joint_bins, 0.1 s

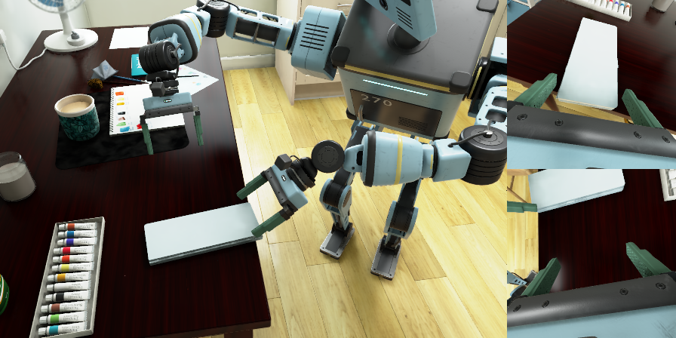R joints -15 116 55 84 -58 63 -35, 628 -410 849, 37 38 -85, 72 -70 0, 110. L joints 129 1 -94 73 -126 39 45, 687 -171 790, 59 -58 -56, -70 -71 -1, 110. Torso joints 198. Camera 1241 142 1452, -67 -37 -65, -48 88 0

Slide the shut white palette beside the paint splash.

128 128 128 128 128 128 128 255 126 126 127 124 127 126 127 255 128
